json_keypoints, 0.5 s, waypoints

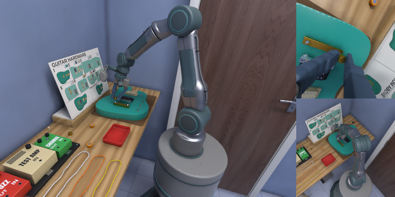R 512 -113 98, 26 7 -96, 93 25 27, 18. Base. Camera 58 654 575, 26 -84 -47, -94 -34 9
{"arm": {"points": [480.6, -121.8, 213.0, 494.5, -117.9, 92.4, 529.9, -108.3, 102.8]}, "base": [0.0, 0.0, 0.000]}

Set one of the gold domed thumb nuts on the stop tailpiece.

{"arm": {"points": [480.6, -123.9, 206.0, 502.5, -117.6, 87.8, 521.1, -112.6, 93.2]}, "base": [0.0, -0.1, 0.000]}
